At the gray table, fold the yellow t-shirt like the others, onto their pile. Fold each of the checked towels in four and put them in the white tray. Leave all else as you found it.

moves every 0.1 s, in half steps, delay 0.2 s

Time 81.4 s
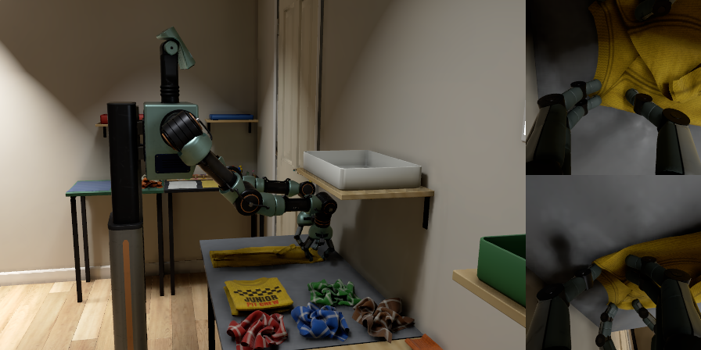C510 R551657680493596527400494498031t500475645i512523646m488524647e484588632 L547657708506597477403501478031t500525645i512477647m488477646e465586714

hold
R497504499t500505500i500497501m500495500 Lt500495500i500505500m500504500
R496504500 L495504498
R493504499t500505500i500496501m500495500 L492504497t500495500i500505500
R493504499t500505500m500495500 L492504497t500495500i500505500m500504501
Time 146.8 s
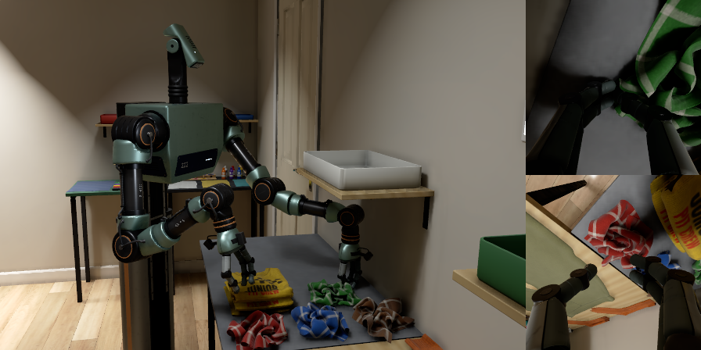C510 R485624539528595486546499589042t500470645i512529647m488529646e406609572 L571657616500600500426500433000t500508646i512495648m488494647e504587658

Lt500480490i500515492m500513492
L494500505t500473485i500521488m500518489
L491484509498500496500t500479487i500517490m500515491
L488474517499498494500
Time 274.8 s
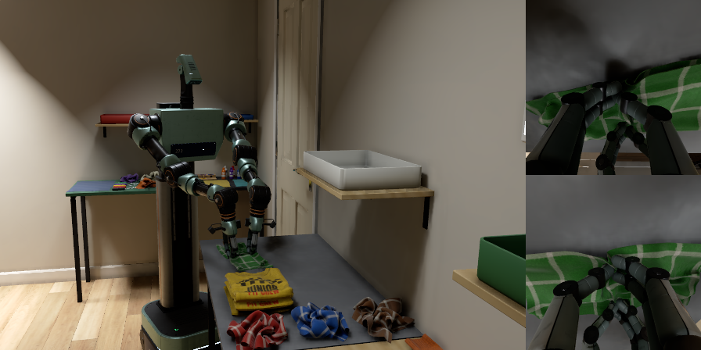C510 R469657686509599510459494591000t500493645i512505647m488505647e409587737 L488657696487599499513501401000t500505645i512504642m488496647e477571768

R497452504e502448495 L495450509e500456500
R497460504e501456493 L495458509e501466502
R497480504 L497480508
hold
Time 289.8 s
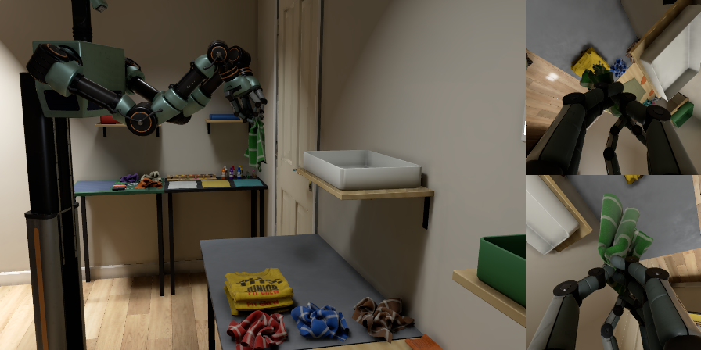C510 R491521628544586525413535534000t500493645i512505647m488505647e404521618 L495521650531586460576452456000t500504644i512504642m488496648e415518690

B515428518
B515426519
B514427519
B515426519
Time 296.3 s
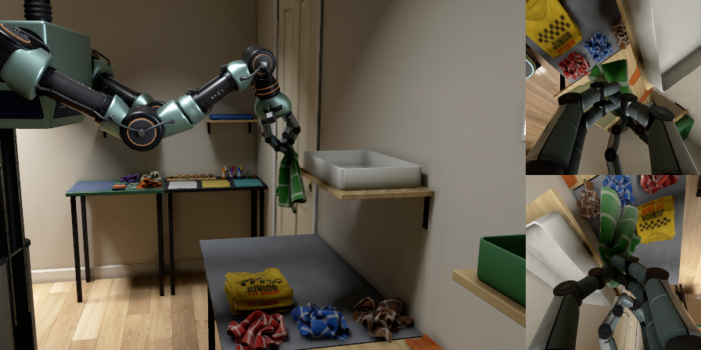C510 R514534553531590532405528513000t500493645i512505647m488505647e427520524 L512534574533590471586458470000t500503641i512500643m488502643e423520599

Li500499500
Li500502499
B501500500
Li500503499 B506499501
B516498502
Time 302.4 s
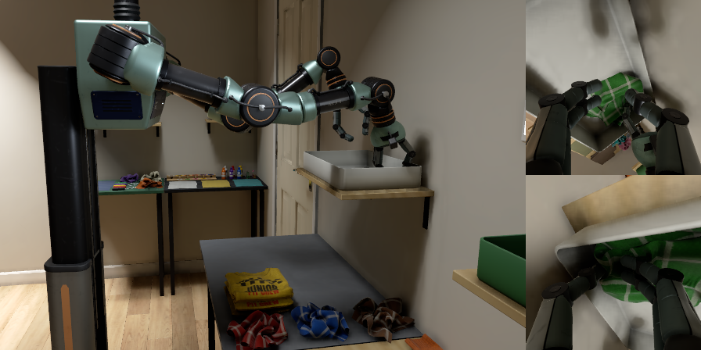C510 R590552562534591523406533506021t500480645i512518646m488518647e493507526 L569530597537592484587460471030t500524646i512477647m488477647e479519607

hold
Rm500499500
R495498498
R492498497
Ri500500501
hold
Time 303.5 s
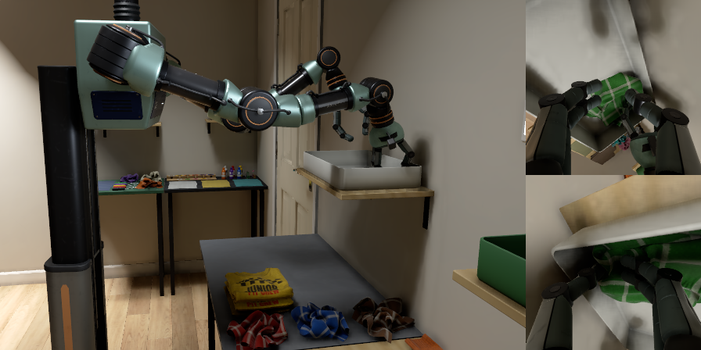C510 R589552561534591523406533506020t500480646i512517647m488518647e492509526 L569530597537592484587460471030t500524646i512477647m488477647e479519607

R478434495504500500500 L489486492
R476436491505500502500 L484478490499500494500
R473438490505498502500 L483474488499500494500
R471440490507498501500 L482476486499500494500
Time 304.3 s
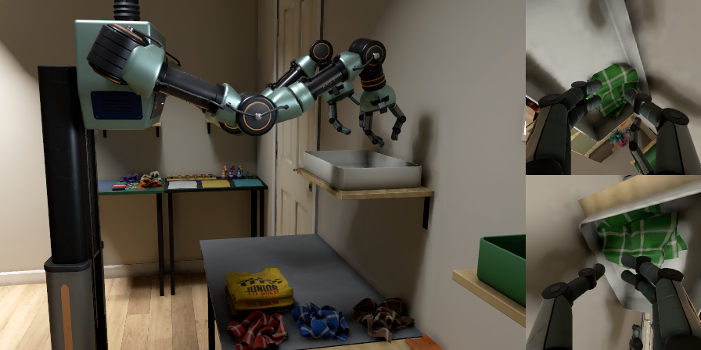C510 R580527559533589531406532507021t500480646i512518647m488518647e491511525 L565524593542589482584454471030t500524646i512477647m488477647e477520604

L494494496499500498500
R496498502
hold
hold
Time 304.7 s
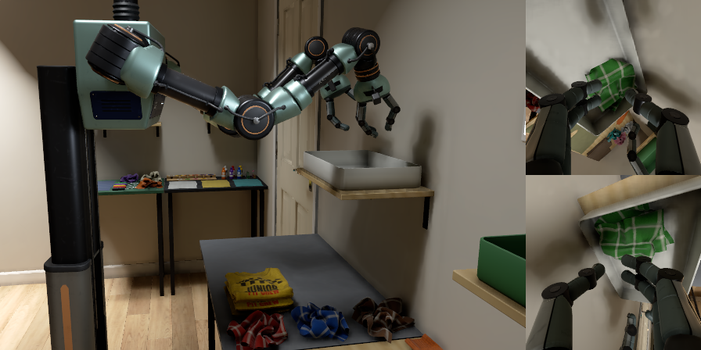C510 R576522557533588534406532508021t500480646i512518647m488518647e491514524 L564521592545587481583452472030t500524646i512477647m488477647e476521602

hold
B497501500
B489504499
B477509498
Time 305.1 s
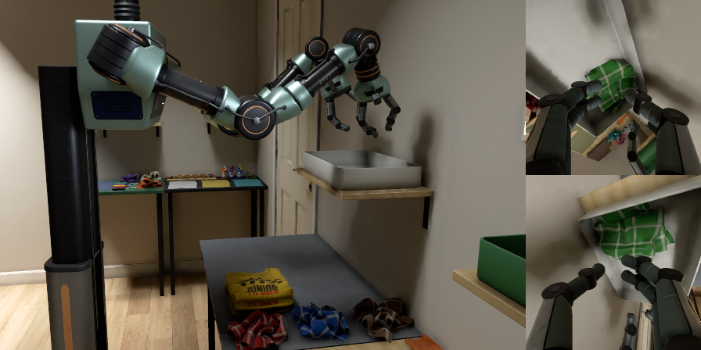C510 R576523557532588534406532508021t500480646i512518647m488518647e491514524 L564521592545587481583452472030t500524646i512477647m488477647e476521602

B464513497
B453517496
L482490504 B445520496
B439523495
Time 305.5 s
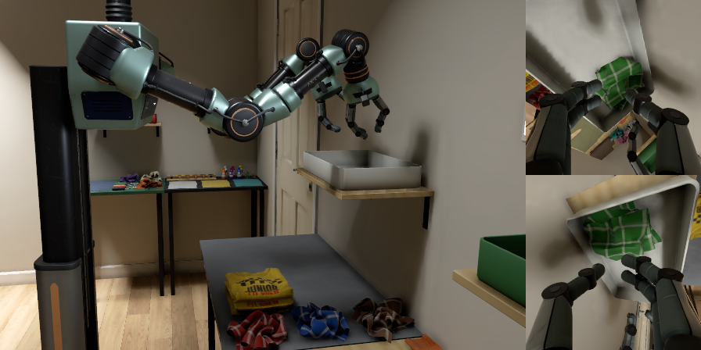C510 R566523558532589534405531508021t500480646i512518647m488518647e482514526 L555522593544588481583452471030t500524646i512477647m488477647e468521603

B439523495
B440522495
B443521496
B449519496
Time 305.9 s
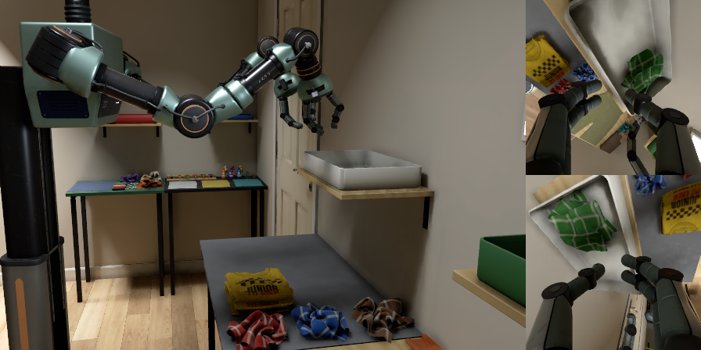C510 R538522564534588533406532510021t500480646i512518647m488518647e457514531 L526520598545587480582451470030t500524646i512477647m488477647e444521609

B459515497
B469511497
B482506498
hold
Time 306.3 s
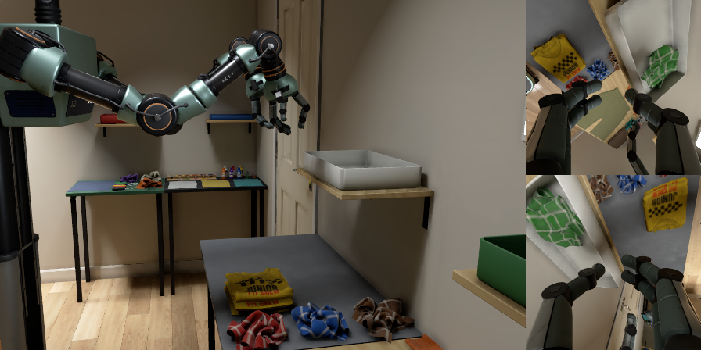C510 R517522568534588532406532511021t500480646i512518647m488518647e434513536 L506521603544587480582451469030t500524646i512477647m488477647e422521614

hold
hold
hold
hold
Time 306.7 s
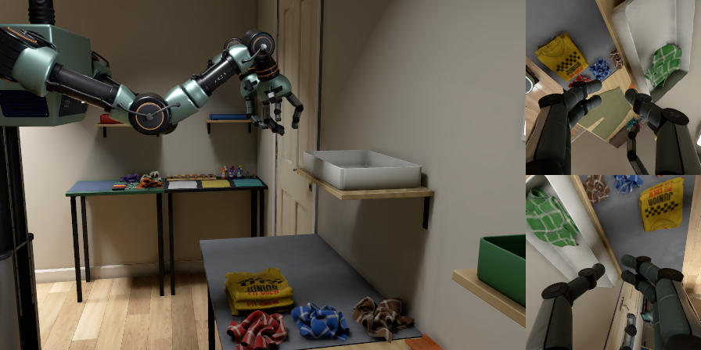C510 R516523568534588532406532511021t500480646i512518647m488518647e429513537 L505521603544588480582452469030t500524646i512477647m488477647e418521616

hold
hold
hold
R504502498
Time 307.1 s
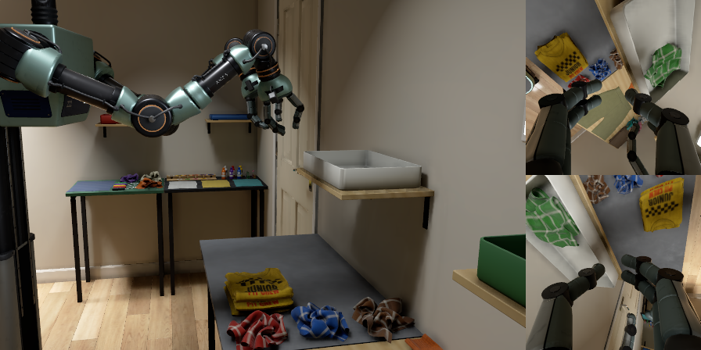C510 R515522568534588533406532511021t500480646i512518647m488518647e429514537 L504521603544587480582451469030t500524646i512477647m488477647e417521615

hold
Rt500499500i500501500m500502500 Lt500499500i500501500m500501500
R486500493502508499500t500497500i500504500m500504500 L489502505506512495500
R473506484504516500500 L480512514515530490500m500501500
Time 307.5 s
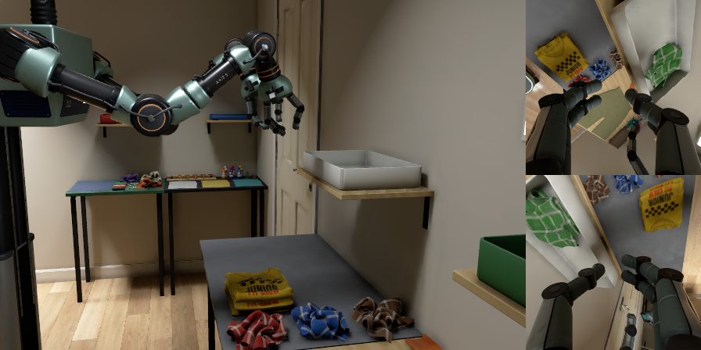C510 R516523567534588532406532511021t500480646i512518647m488518647e429514537 L505521602544588480582452469030t500524646i512477647m488477647e417521615

R467512478506524499500 L476520520520546486500
R467516472508528498500t500499500 L475522523524552484500
R467518472509530500500 L476526525527556483500
R465520468510532502500 L476528525529558482500
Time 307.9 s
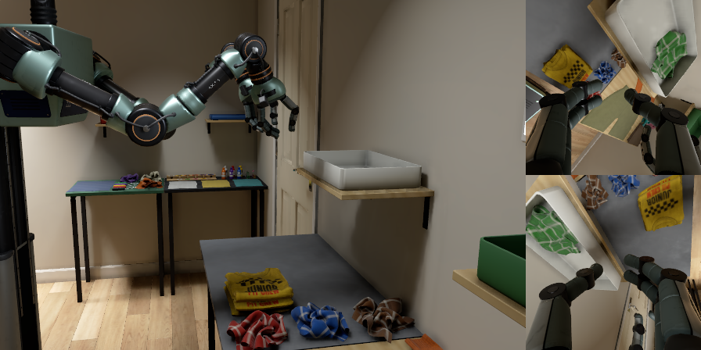C510 R511525564538587531408532524027t500477646i512522647m488521647e426519537 L502524605546586479568451446028t500523646i512478647m488478647e415525616

R462520467512534501500 L475530527533562480500
R460520466512534501500 L474528525532564478500
R456520463513536500500 L473530526535568477500
R456522463513536500500 L471532527537568476500
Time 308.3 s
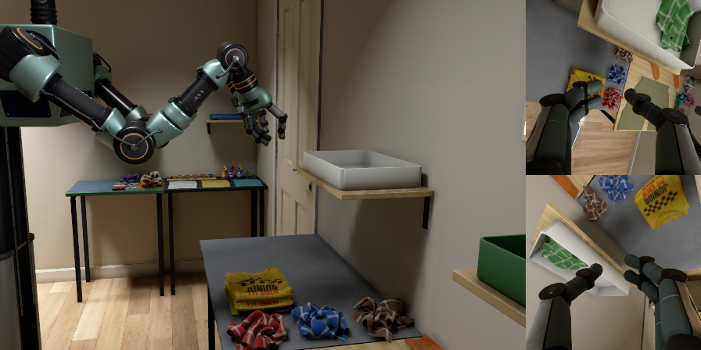C510 R505529557545585528417529547028t500477646i512522647m488522647e419530536 L497531611548585477531459414028t500523646i512478647m488478647e410533619

R458524462516536501500 L470534525539570475500
R457524461517538503500 L472536524541572474500
R456524459517538503500 L473536522540572472500
R453524458517538503500 L472536520542572471500
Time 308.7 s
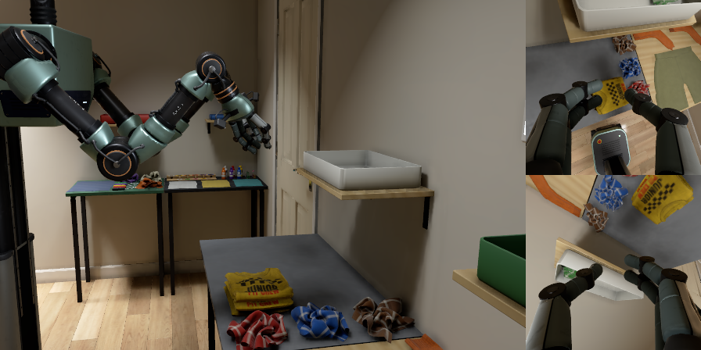C510 R496534549552582525432522570028t500477646i512522647m488522647e410540534 L492538616551582474479483404028t500523646i512478647m488478647e403541625

R453526458520540504500 L472536520545574470500
R453526458520540506500 L473536517547574469500
R453524458519538507500 L473538513547572469500
R453524458519538508500 L474538510547572469500
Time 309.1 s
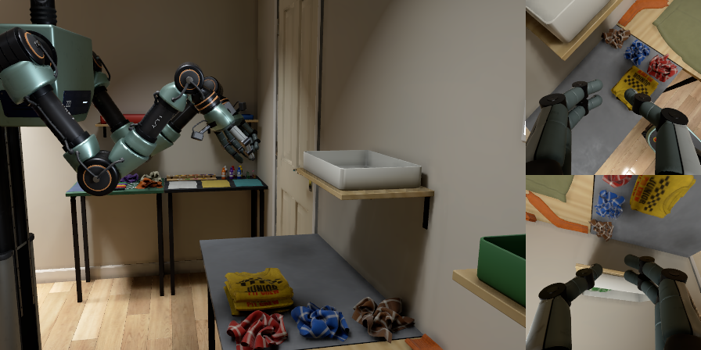C510 R487540541556580520455509589028t500477646i512522647m488522647e400549529 L487546621554579472433520428028t500523646i512478647m488478647e394548631

R468518469514528507500 L481524507534550477500
L491510504515524489500
R497500499
hold
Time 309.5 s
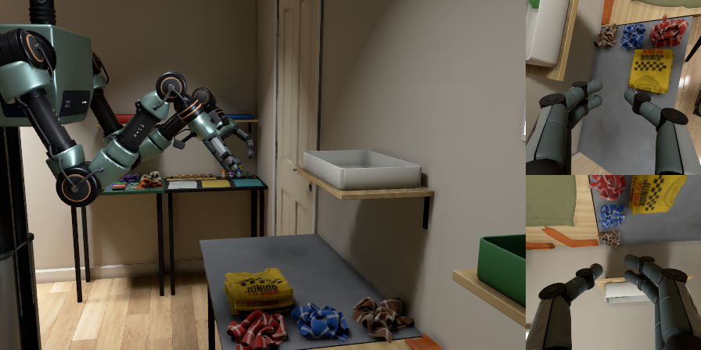C510 R479544533557581517476497597028t500477646i512522647m488522647e391554521 L482552622557577470418549470028t500523646i512478647m488478647e385553635

hold
hold
hold
L495496498
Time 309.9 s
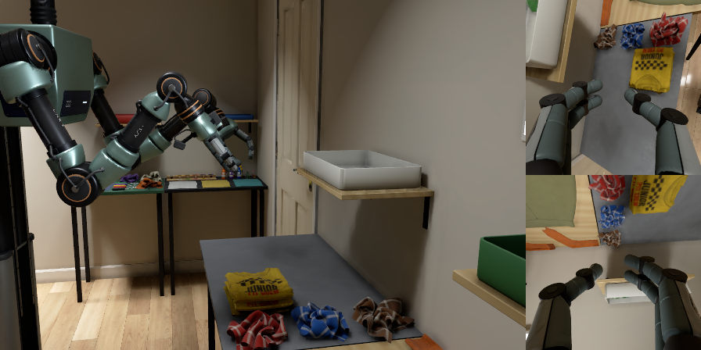C510 R479544534556581517476497597028t500477646i512522647m488522647e391554521 L483552623557577469418549471028t500523646i512478647m488478647e385553636

hold
hold
R479510483507516506500 L488514503518526487500
R460520466515532508500 L480528505539554475500
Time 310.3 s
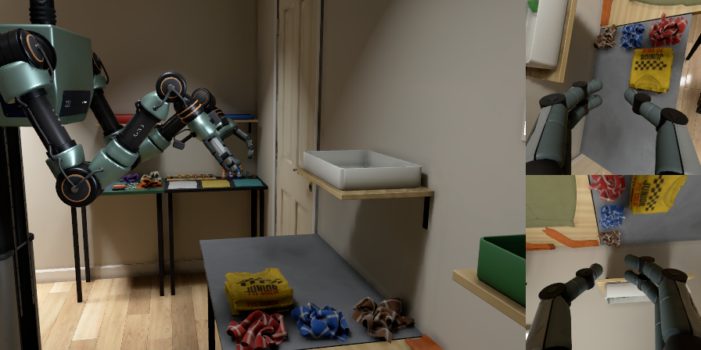C510 R479544534556581517476497597028t500477646i512522647m488522647e391554521 L482552622557576469418549471028t500523646i512478647m488478647e385553636

R451524457518538509500 L474536506549568468500
R452520459519536511500 L474534501548566466500
R456522459517538512500 L476536500548564466500
R459524460517536512500 L481534498546562467500
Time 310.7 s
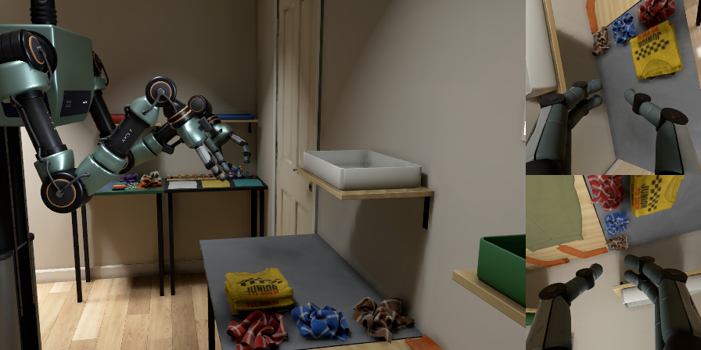C510 R472548527555583513497486599028t500477646i512522647m488522647e385556514 L479558623559574468426565515028t500523646i512478647m488478647e379556638

R461524461515536513500 L484534499547560469500
R462522463515536513500 L483532497545558470500
R462518467514534511500 L482530495544554471500
R463518469511532510500 L482528495541550470500
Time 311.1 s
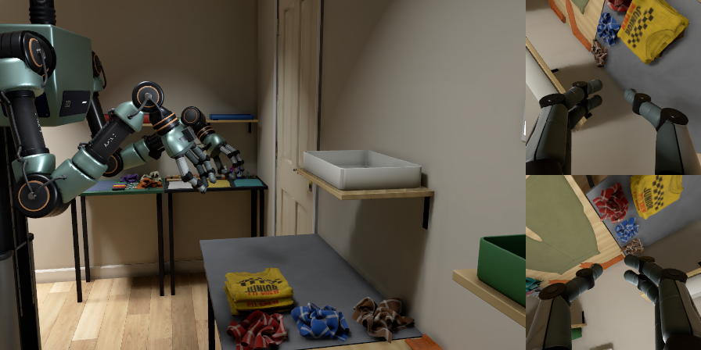C510 R464553519551586509524476594028t500477646i512522647m488522647e378557500 L476565623561571466459566563028t500523646i512478647m488478647e369559639

R466516470510530511500 L482526495539546470500
R468516471510528511500 L485524496536542474500
R472514473509526509500 L487524495535540477500
R474514477508524507500 L488522494532536478500
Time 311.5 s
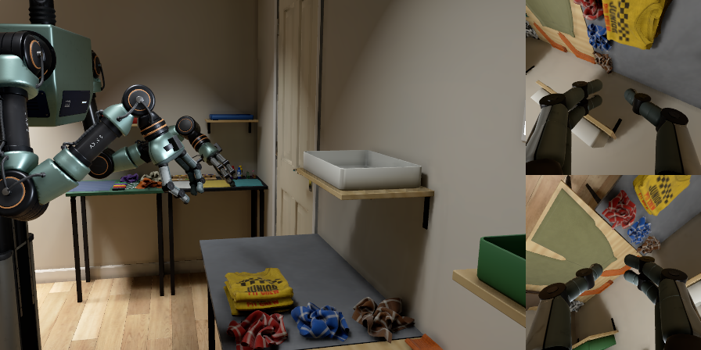C510 R456557512545589505547471584028t500477646i512522647m488522647e372554487 L472571622564568464498548588028t500523646i512478647m488478647e362560639

R485506487504514505500 L492510497518520487500
L496502500506508495500
R498498501
hold
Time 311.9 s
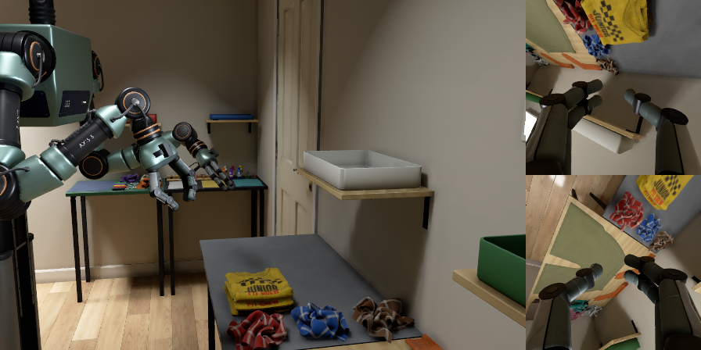C510 R452560508542591503559470575028t500477646i512522647m488522647e368549477 L471575621565567463522531593028t500523646i512478647m488478647e357560639

hold
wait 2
L498498501
hold
hold
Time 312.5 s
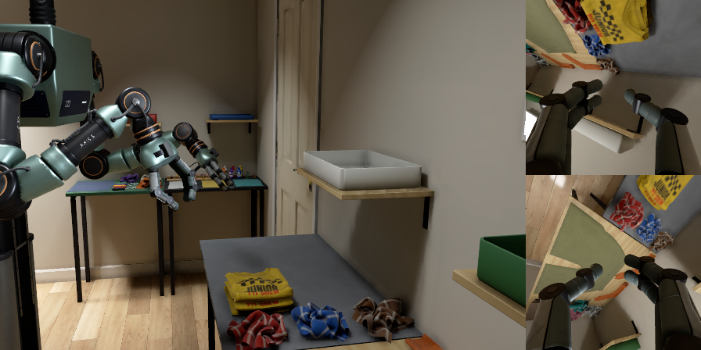C510 R452560508542591503559470575028t500477646i512522647m488522647e368549476 L471575621565567463522530593028t500523646i512478647m488478647e357560639

R499502503 L499500503
R498508501e501514506 L496508502e503510501
R498518501e502522504 L496518502e502522499
R497528499e502534499 L498530501e502534499
R498538501e501542502 L498538501e502540499
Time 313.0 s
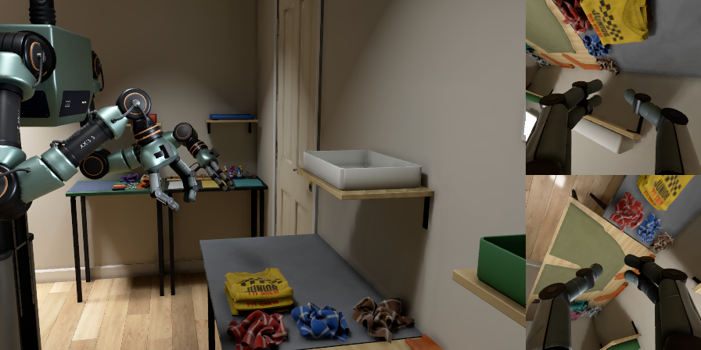C510 R453561508542591503559470575028t500477646i512522647m488522647e368550477 L471576621565567463522531593028t500523646i512478647m488478647e358561639

R498548501e495546504 L498548501e499544498
R498552501e492548506 L498552501e499542498
R496548500e495546504 L498548501e499542498
R496540500e501542502 L496540502e502542499
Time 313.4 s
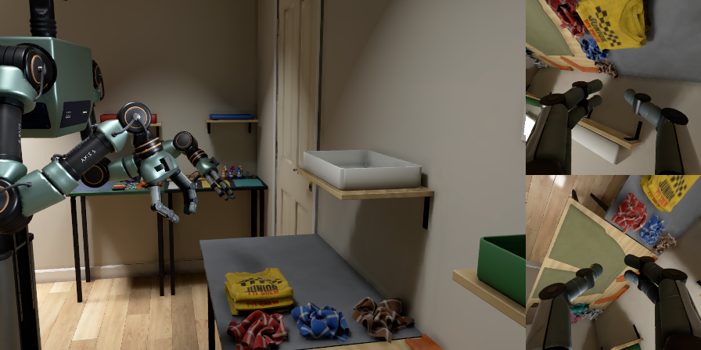C510 R453569508542591503559470575028t500477646i512522647m488522647e367558477 L471584621565567463522530593028t500523646i512478647m488478647e357569639

R498540501e501544502 L496542500e502544499
R498540501e501544502 L498542501e502542499
R498540501e501542502 L498540501e502542499
R498540501e501542502 L498540501e502542499
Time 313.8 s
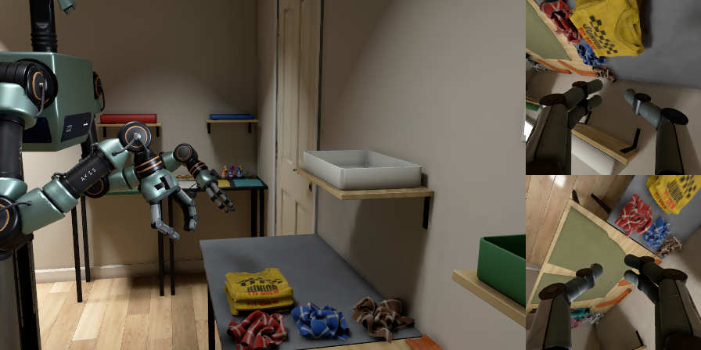C510 R452579508542591503559470575028t500477646i512522647m488522647e367567478 L471594621565567463522531593028t500523646i512478647m488478647e357578639

R498538501e503542501 L498538501e502542499
R497538499e501542502 L498540501e502542499
R497540499e500544500 L498538501e502542499
R498540501e501544502 L498540501e502542499
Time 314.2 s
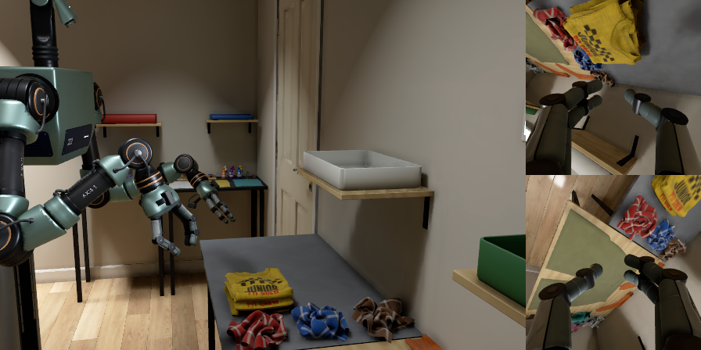C510 R453588508542591503559470575028t500477646i512522647m488522647e367576478 L471603621565567463522531593028t500523646i512478647m488478647e357586639

R498540501e501544502 L498540501e502542499
R498540501e501544502 L498542501e502542499
R496540500e500544500 L496540502e502542499
R496538502e501542502 L498538501e502542499
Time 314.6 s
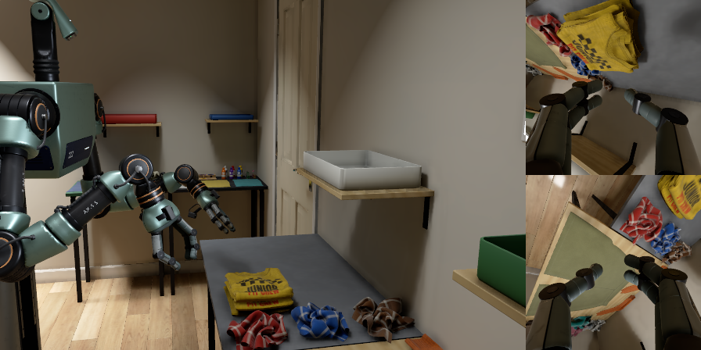C510 R453597508542591503559470575028t500477646i512522647m488522647e367585478 L471612621565567463522530593028t500523646i512478647m488478647e357595639

R498538501e501542502 L498538501e502542499
R498538501e503542501 L498538501e502542499
R497540499e502542499 L498540501e502542499
R497536499e504542498 L498536501e504542498
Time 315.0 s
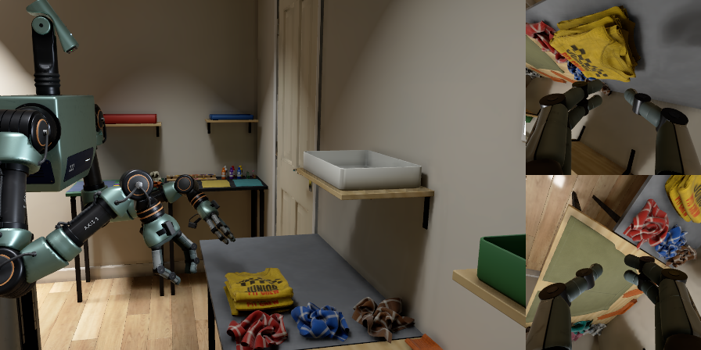C510 R452605508542591503559470575028t500477646i512522647m488522647e367594478 L471620621565567463522530593028t500523646i512478647m488478647e357604639

R498526501e510538498 L498526501e506540499
R498514501e508526498 L497514499e504528500
L498506501
hold
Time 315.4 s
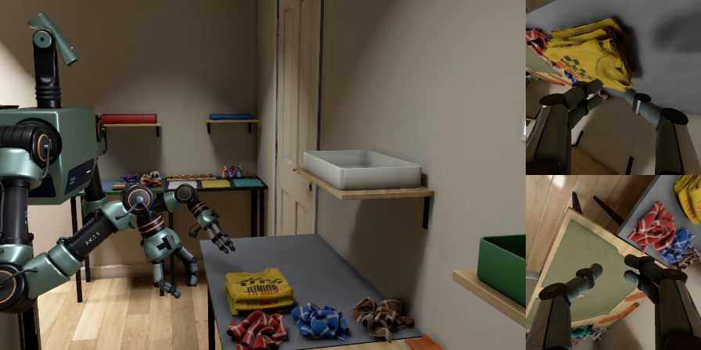C510 R452613508542591503559470575028t500477646i512522647m488522647e368602477 L471628621565567463522530593028t500523646i512478647m488478647e358613639

hold
hold
hold
R498500501 B501500499
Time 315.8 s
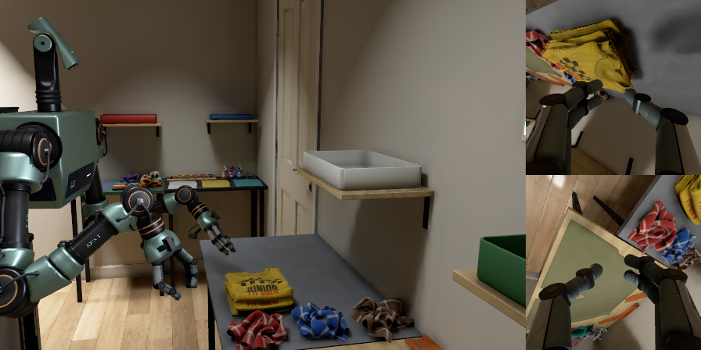C510 R452614508542591503559470575028t500477646i512522647m488522647e368603477 L471629621565567463522531593028t500523646i512478647m488478647e358614639

B507502493
B518505483
B532508471
B544511460
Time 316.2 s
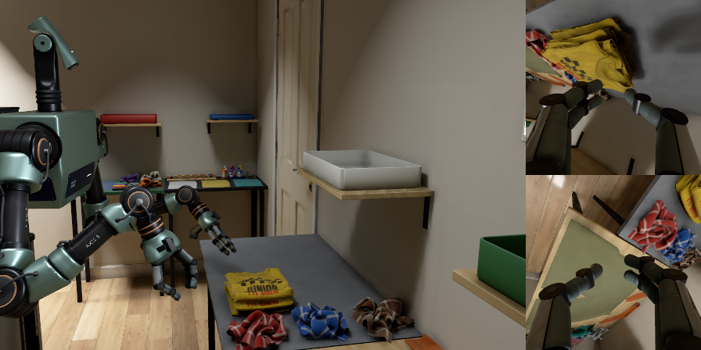C510 R452614507542591503560470575028t500477646i512522647m488522647e368604477 L473628620564566462523530592028t500523646i512478647m488478647e359614640

B553513452
B560514444
L500500500 B564514440
B565514439
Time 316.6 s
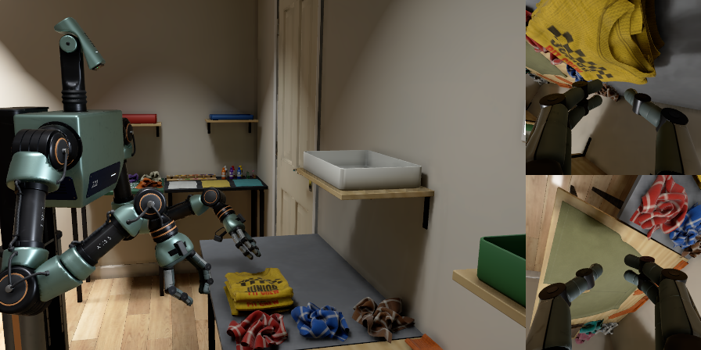C510 R463614500542591498568470567028t500477646i512522647m488522647e374604479 L496629609559566454534530589028t500523646i512478647m488478647e382614642

B563514442
B559513445
B552512451
B542510460
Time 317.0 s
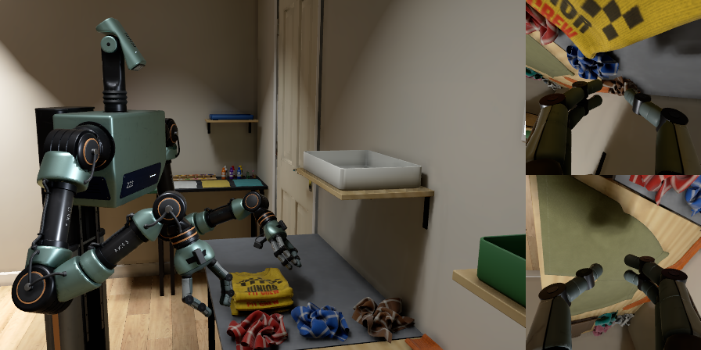C510 R475614486541591490579470554028t500477646i512522647m488522647e383604481 L527629588550567445549531582028t500523646i512478647m488478647e419614640

B532508470
B519505482
hold
hold
